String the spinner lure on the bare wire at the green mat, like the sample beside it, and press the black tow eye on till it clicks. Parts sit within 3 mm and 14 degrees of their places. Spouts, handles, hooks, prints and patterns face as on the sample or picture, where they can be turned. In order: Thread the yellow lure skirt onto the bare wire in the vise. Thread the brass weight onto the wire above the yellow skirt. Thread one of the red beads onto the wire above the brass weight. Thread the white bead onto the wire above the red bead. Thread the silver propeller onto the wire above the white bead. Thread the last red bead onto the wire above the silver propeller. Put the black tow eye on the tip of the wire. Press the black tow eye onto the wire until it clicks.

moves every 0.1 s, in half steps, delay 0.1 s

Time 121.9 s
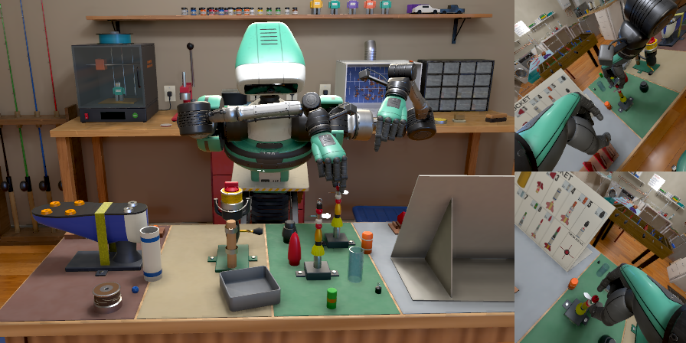C517 R552594529514599502519500402015t515525625i515569626m507542571r490540563l478540557e457558571 L585575560484599505530500595015t516474624i515432626m507457574r490460566l479461560e640575638

R448474501m500500502 L500496502
R424472509m500501502r500500502l501499502 L494504492
R404474521 L478518468500500498500
R396482529m500501501 L463528442498500494500
R392486535m500501501 L449536419496502492500
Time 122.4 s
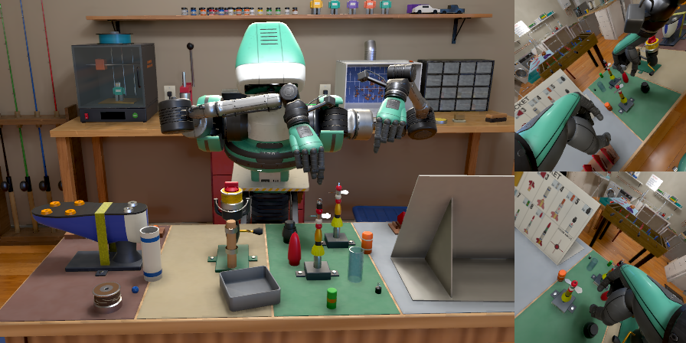C517 R535588532515599502519499402015t515525625i515569626m506543573r490540566l479539559e443556573 L583577556485599505530499595015t516474624i515432626m507457574r490460566l479461560e640574636

R392488537m500501501 L443540407496502490500
R392486537502498500500 L441542401496500490500
R392486537 L443544399496500490500
R390486537 L449544397494500490500e469476410
R392486537 L457546395494500490500e463480416
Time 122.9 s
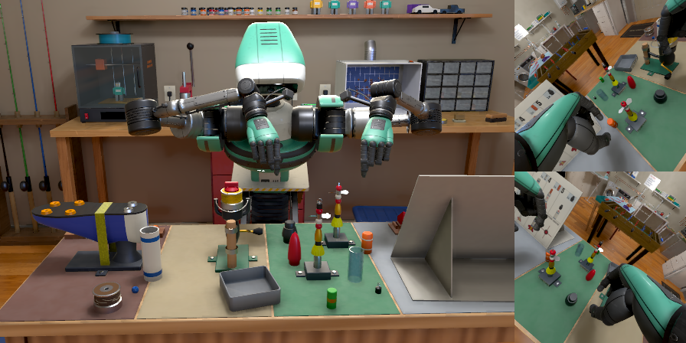C517 R508585541515599502519499402016t515525625i515569626m506544574r490540566l479539559e418558582 L570587533493600504531499595015t516474624i515432626m507457574r490460566l479461560e636567615

R392486539 L465544392494500490500e459484419
R392488539502498500500 L471546390494500490500e453492419
R392488537 L481544388494500490500e449496423
R392488535 L489544388494500490500e447502429
R392486537502500500500 L499542386494500492500e445502435
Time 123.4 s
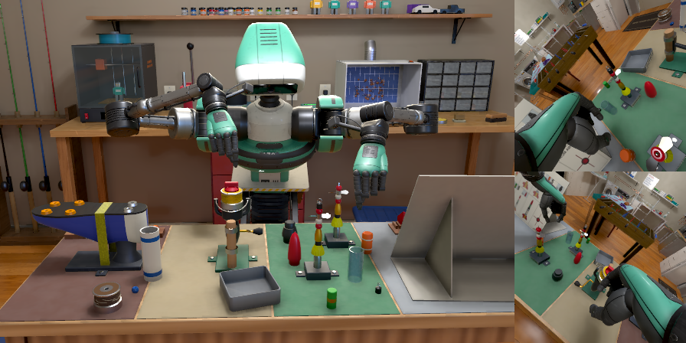C517 R482582550516599502520499402016t515525625i515569626m506544574r490540566l479539559e396563602 L563599506502600501532499595015t516474624i515432626m507457574r490460566l479461560e625564594

R392486539 L505544386494500492500
R392486539 L511548388494500490500
R392486535502498500500 L511554392494502490500
R392486535 L511566408494500492500
R394486537 L509578432
